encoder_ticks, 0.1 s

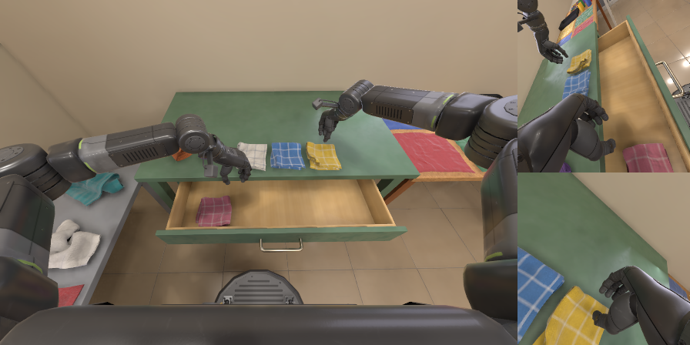R joints 96 36 -114 69 84 -48 39, 626 -261 931, -14 0 -99, 99 1 -14, 33, tips 15 23 124, 21 71 125, 4 71 125, -12 72 122, -27 74 109. L joints 77 42 -86 110 78 -59 0, 413 76 930, -5 13 -99, -37 92 14, 35, tips 15 -22 125, 21 -71 126, 4 -72 125, -12 -72 121, -28 -74 109. Torso joints 333. Base. Head 0 52. Camera 76 0 1417, 60 0 -80, 0 -100 0
3142,2463,747,2834,2999,1506,2487,33,15,23,124,21,71,125,4,71,125,-12,72,122,-27,74,109,2921,2522,1068,3297,2939,1375,2043,35,15,-22,125,21,-71,126,4,-72,125,-12,-72,121,-28,-74,109,333,0,0,2048,2048,2639

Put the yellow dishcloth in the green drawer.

3133,2454,751,2813,3014,1500,2469,33,15,23,124,21,70,125,4,72,125,-12,72,122,-27,74,109,2947,2497,1062,3273,2906,1367,2147,34,15,-22,125,21,-72,126,4,-72,125,-12,-72,121,-27,-74,109,333,0,0,2048,2047,2639
